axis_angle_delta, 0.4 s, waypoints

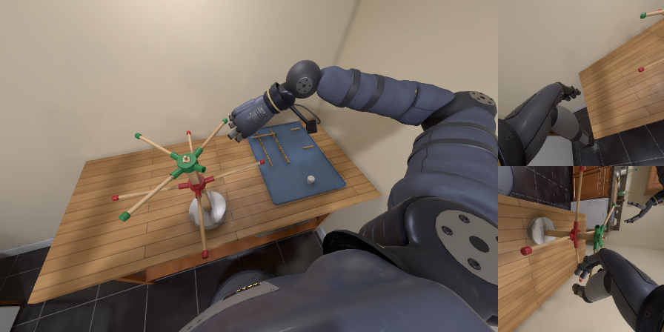R 490 -175 333, 68 11 -73, -31 94 -15, 16, tips 15 31 124, 24 62 125, 7 63 125, -10 40 66, -22 39 60. L 380 419 394, 0 0 -100, -100 0 0, 96, tips 15 12 123, 21 -106 124, 4 -106 125, -13 -107 122, -28 -104 102. Base. Camera 119 -32 665, 56 -26 -78, -42 -91 0

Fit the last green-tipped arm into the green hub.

right position: 6.1 -6.4 -5.9; rotation: 0.36 0.17 -0.92 26.6; gripper: 1.6; thumb: 0.0 0.0 0.0; index: 0.0 0.0 0.0; middle: 0.0 0.0 0.0; ring: 0.0 0.0 0.0; little: 0.1 0.0 -0.1
left position: 0.0 0.0 0.0
base: 0.0 0.0 0.0
